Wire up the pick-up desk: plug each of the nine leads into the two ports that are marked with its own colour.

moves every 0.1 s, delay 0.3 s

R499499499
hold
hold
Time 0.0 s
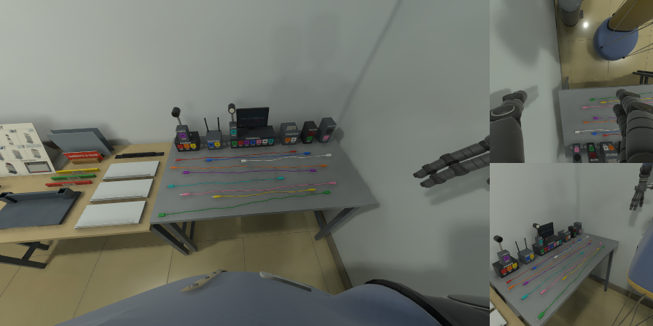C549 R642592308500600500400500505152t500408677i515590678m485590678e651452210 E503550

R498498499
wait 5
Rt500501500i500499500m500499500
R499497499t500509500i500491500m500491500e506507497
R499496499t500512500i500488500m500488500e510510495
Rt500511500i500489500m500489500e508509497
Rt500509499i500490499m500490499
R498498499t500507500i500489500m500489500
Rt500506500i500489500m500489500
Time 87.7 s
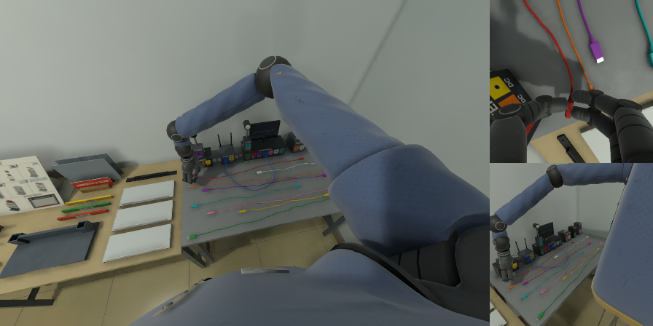C550 R425700385495600506458504409004t500483658i515510660m485511661e523559379 E488550

R500488499499535500500t500503499i500498499m500496498
R498489505499534501500t500504499
R497499516500528501500t500505498i500497499m500496498
R495507524500520500500m500495498
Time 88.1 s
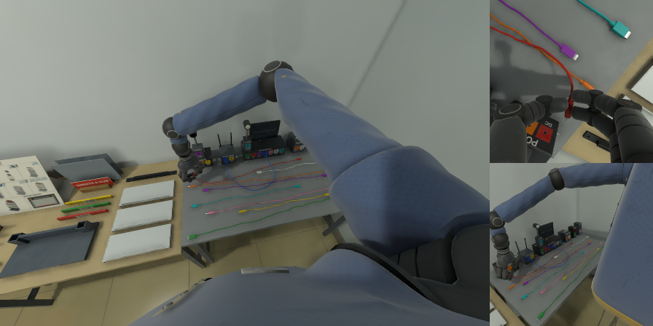C550 R426695383497600506419501441004t500484658i515509660m485510660e525562379 E488550

R494512526500511500500t500506497i500496498
R493512523
R496509516t500507497i500495498m500493497
R498505509e492503499
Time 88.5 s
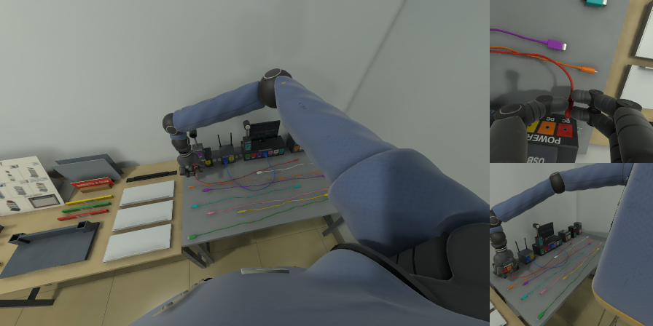C550 R425696390499600505404500473003t500484659i515509660m485510660e526567379 E488550

R499501504t500508496i500494497m500493496
hold
Rt500509495i500494496m500492496
hold
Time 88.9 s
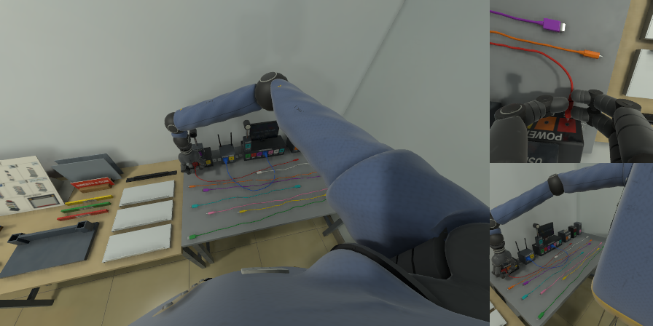C550 R424698397498600506403500475003t500484659i515509660m485510661e523568378 E488550

R499500499t500510494i500493496m500491495
R498501502500499500500
R498501505
R498501506500499500500t500511493i500492495m500490494
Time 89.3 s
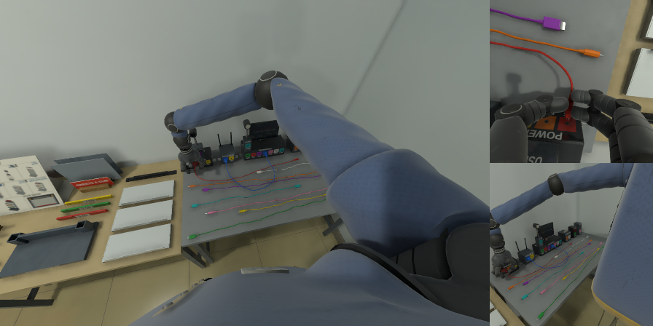C550 R423698397498600506403500474003t500484659i515509660m485510661e523568378 E488550

R498500506
R498498505
R498496505t500512492i500491494m500489493
R498496506t500514492i500490494m500488493
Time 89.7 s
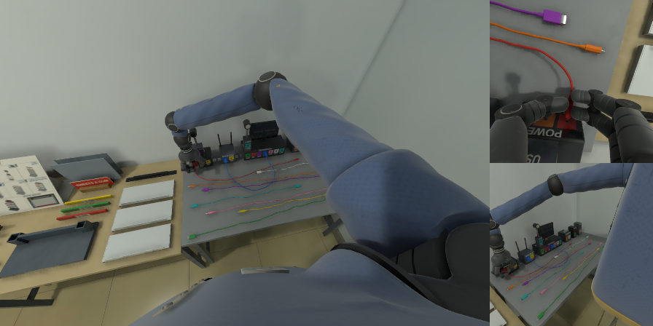C550 R423699399498600506404500473002t500484659i515509660m485510661e522568378 E488550

R497496507
R497497508
R497497508t500515491i500489494m500487493
hold
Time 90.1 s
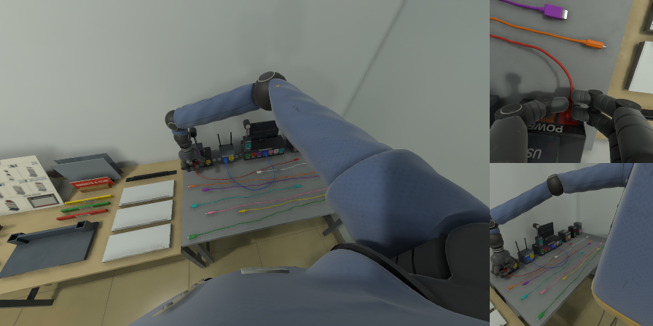C550 R423699402498600505404500473002t500484659i515508660m485510661e521568378 E488550

Rt500516490i500488493m500486492
hold
Rt500518489i500487493m500485491
Rt500517489
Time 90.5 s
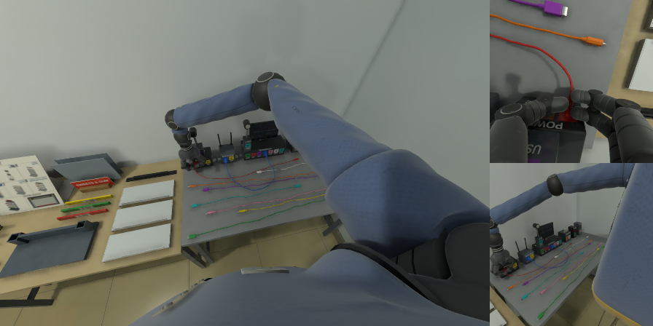C550 R422698403498600505404500473002t500484660i515508660m485510661e520569378 E488550

R499497502t500512492i500493495m500491494
R499498500t500501496i500504498m500503497
R499498499t500494499i500512500m500511499
R499497499t500492499i500514500m500512499
Rt500492501m500511500
Rt500497500i500505500m500505500
Rm500501500
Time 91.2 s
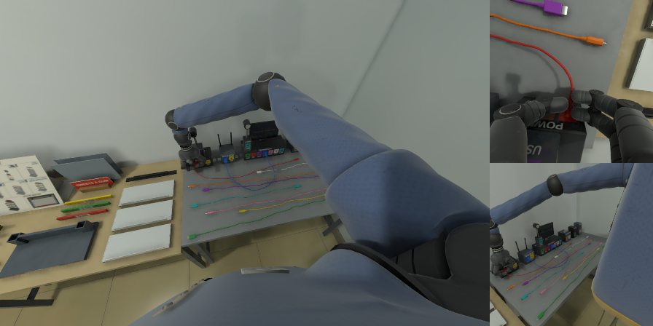C550 R422699403498600506404500473006t500483658i515511659m485512659e521568378 E488550

Rt500501500
hold
R500495498
R500490495
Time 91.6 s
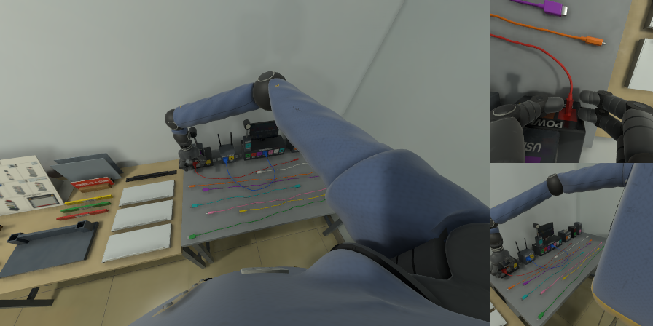C550 R422698403498600506404500473022t500477658i515522660m485522660e521568378 E488550

R502483486
R504479475500499500500e507487503
R506483468500494499500
R505492467500488499500
R503502474499479499500
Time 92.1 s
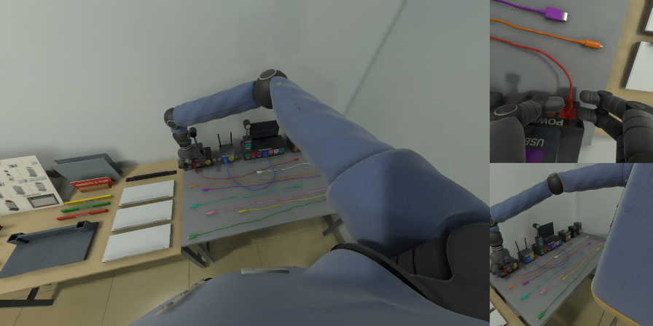C550 R423695400498600506404500473022t500477659i515522660m485521660e523566378 E488550

R500506483499471500500
R500509488499466499500e496493499
R499511489499465499500e493493499
R498510489499465499500e491493498
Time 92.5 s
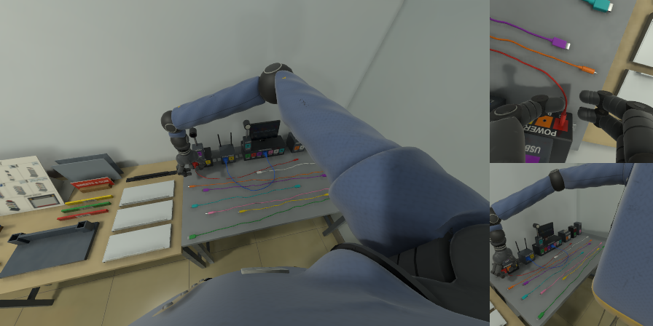C550 R425692388498600506410500457022t500477659i515522660m485521660e526563380 E488550

R499510488499466499500
R498505489499466500500
R498509486499466500500
R497504486500467500500e489490497
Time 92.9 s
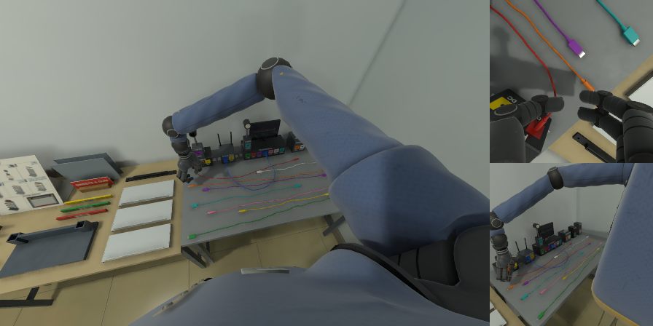C550 R425696383497600503441500419022t500477659i515522660m485521660e523559379 E488550

R498502486500470499500
R498500489500478499500
R498500492500485500500
R499500496500493500500
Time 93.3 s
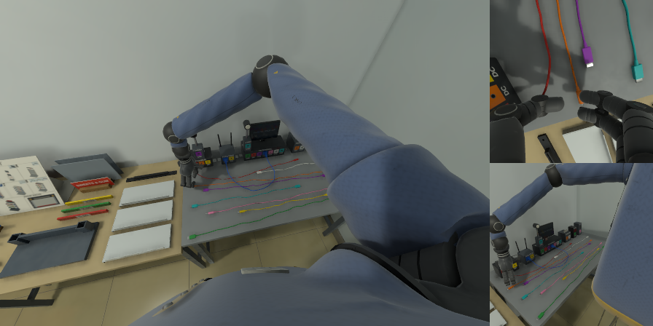C550 R424700379496600501486500401022t500477659i515522660m485521660e519556378 E488550

R500499498
R500498499500500500500
hold
R499501498
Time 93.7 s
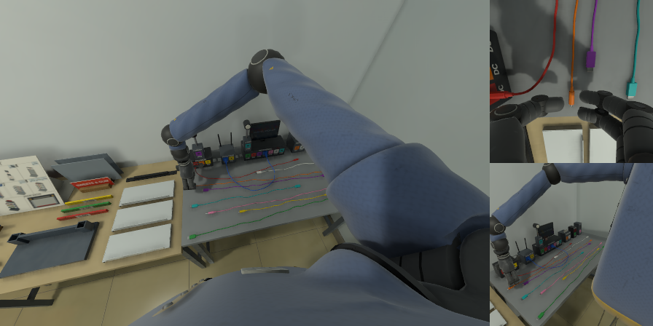C550 R423700376496600500510500401022t500477659i515522660m485521660e517553378 E488550

R499510498502498501500
R500520498503497503500
R501524498503498503500
R500521499502499502500t500504500i500496500m500496500e499514499
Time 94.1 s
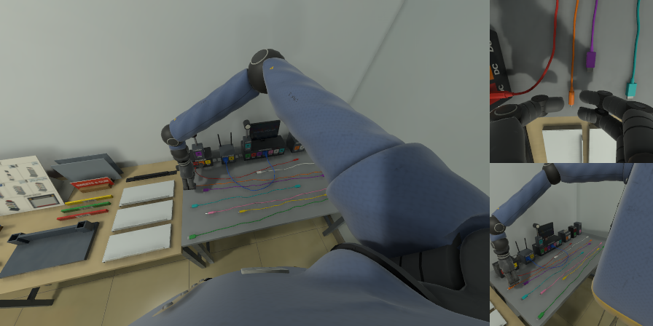C550 R423700376496600500510500401022t500477659i515522660m485521660e517553378 E488550

R500514499t500505500e498511499
R499508499i500496500m500495500e499507499
Rt500504500i500496500m500495500
Ri500497502m500495500
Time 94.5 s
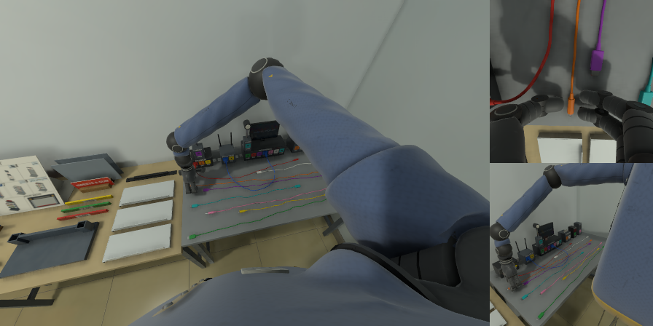C550 R423709375493600503513504401021t500478659i515521660m485521660e517559378 E488550

Rt500503500i500497501m500495500
Rt500503500i500497502m500495500
Rt500499500i500497501m500501500
Rt500498500i500497502m500501500
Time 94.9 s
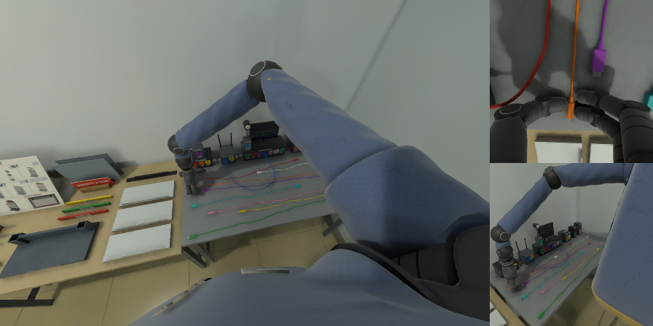C550 R423711375493600503513504401010t500483659i515516658m485515660e516560378 E488550

Ri500497501
Ri500497501
Ri500497501
Rt500502499i500501501m500499499
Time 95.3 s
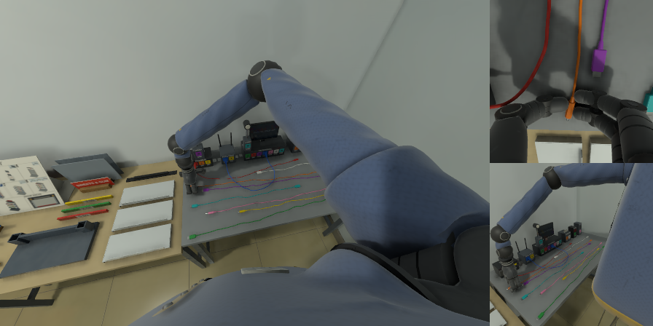C550 R423711375493600503513504401007t500483659i515513659m485514660e516560378 E488550

R500501500t500510495i500495498m500492496
Rt500517490i500490494m500486492
R500497500t500520487i500486492m500484490
R500492500500502501500t500518488m500484491
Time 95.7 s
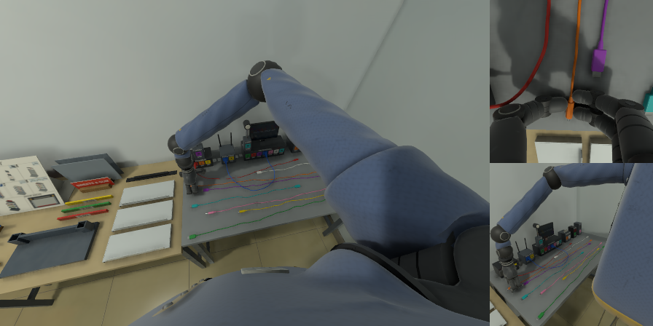C550 R423711375493600503513504401007t500483658i515511659m485514660e516560378 E488550

R500485501499508500500i500485493
R502480502498515500500t500518488
R503477503496523500500i500485492
R504477504494530501500t500519488i500485491m500484491
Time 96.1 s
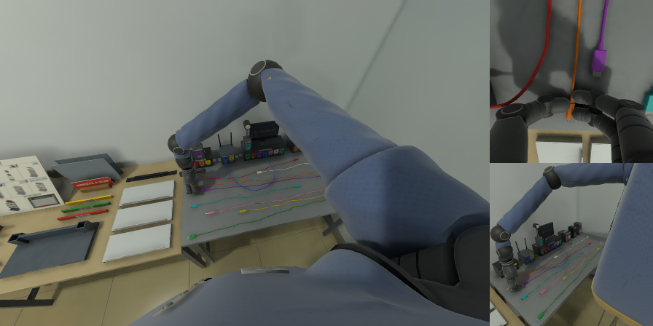C550 R424710375493600503512504401002t500487657i515511658m485512659e517560378 E488550

R505478505494533501500e521505505
R506479506494533501500e523503504
R506481507495532502500
R508484509495533503500
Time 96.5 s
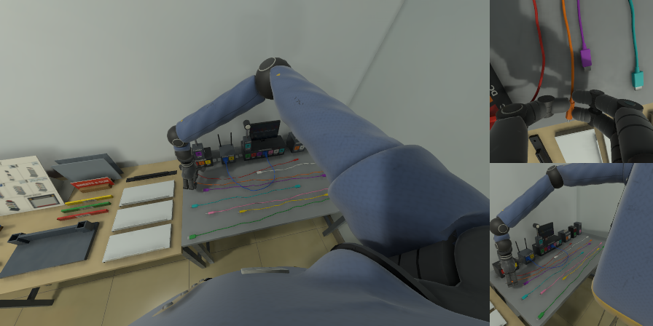C550 R425702377492600500481499402002t500487657i515510659m485512659e524559379 E488550

R512491510495533504500
R513491515496533505500
R513497517497533505500e536517502
R511501519497531504500e528515501
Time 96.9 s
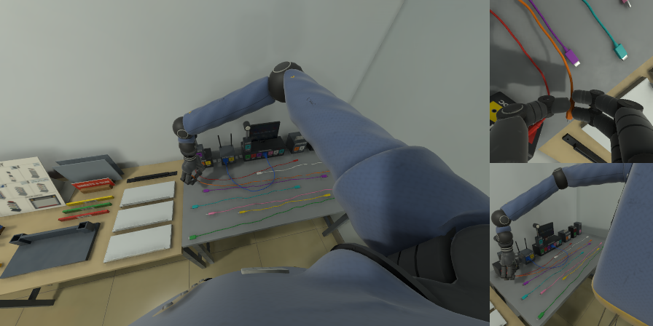C550 R428696380488599496439490422002t500487658i515510659m485512659e535563381 E488550

R507506522498522503500
R502508523499512502500
R499512522500506501500
R497511519
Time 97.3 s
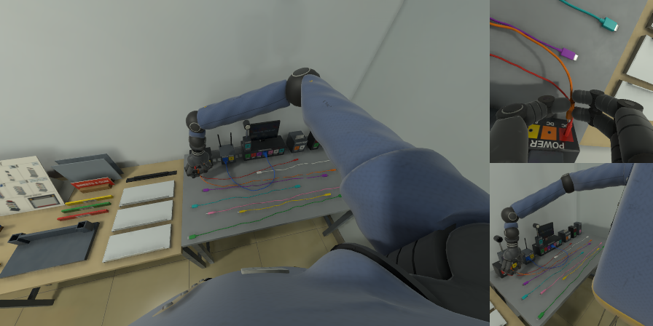C550 R433693387481598498411482459002t500487658i515510659m485512659e550567382 E488550

R497507514
R498504508
hold
hold
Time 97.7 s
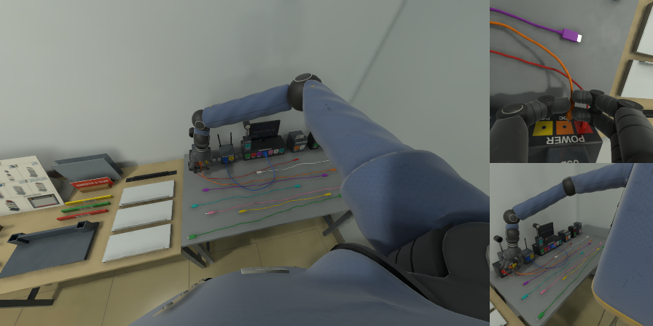C550 R433697397479598500407479470002t500487658i515510659m485512659e551572381 E488550

hold
R499501502500502500500
R498503505500504500500
R497503506500504500500
